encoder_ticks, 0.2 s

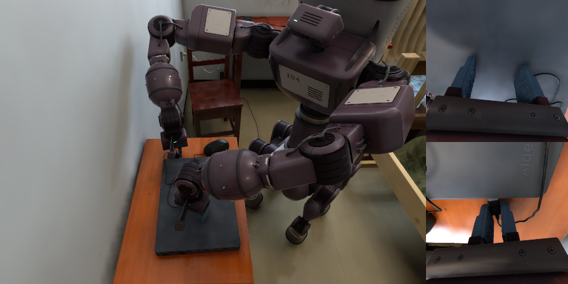R joints 107 73 -107 110 -92 57 1, 621 -262 23, -1 1 -100, 85 -52 -2, 15. L joints 114 31 -102 69 -78 65 -101, 752 -4 40, 0 0 -100, 34 -94 0, 60. Torso joints 137. Camera 1007 363 787, -49 -52 -70, -72 69 -1
3269,2878,833,3300,999,2691,2061,15,3343,2403,890,2829,1166,2792,898,60,137

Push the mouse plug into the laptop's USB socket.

3270,2888,832,3310,980,2656,2126,0,3333,2398,889,2821,1166,2787,893,60,136
